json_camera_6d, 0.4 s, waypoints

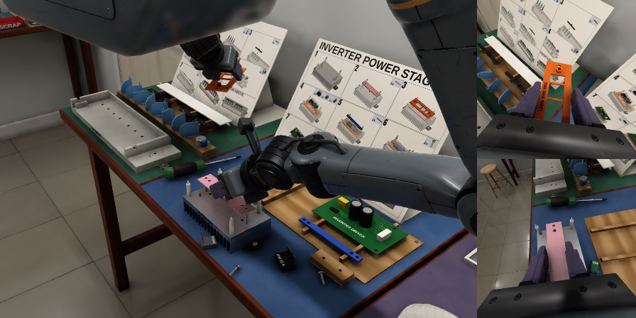R -27 56 912, -46 24 85, 80 -31 52, 33. L -30 -212 1131, 25 17 95, 95 14 -27, 55. Base. Camera 601, -1 -86 -51
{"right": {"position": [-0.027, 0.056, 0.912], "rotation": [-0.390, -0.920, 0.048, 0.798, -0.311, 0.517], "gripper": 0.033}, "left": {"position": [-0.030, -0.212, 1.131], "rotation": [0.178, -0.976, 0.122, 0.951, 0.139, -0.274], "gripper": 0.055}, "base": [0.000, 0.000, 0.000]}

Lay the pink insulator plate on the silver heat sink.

{"right": {"position": [-0.026, 0.059, 0.914], "rotation": [-0.390, -0.920, 0.048, 0.798, -0.311, 0.517], "gripper": 0.025}, "left": {"position": [-0.030, -0.212, 1.131], "rotation": [0.178, -0.976, 0.122, 0.951, 0.139, -0.275], "gripper": 0.051}, "base": [0.000, 0.000, 0.000]}
